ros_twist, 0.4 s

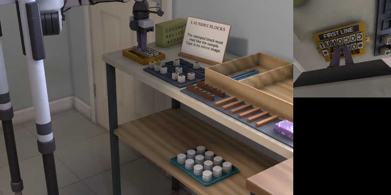R 696 56 50, 0 -1 -100, -8 -100 1, 15. Base. Camera -502 -1459 690, 57 71 -41, 77 -63 -2

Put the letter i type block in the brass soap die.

twist: {linear: {x: 0.000, y: -0.001, z: -0.003}, angular: {x: 0.00, y: 0.00, z: 0.00}}
gripper: {position: 0.030}
cmd_vel: {linear: {x: 0.000, y: 0.000}, angular: {z: 0.000}}
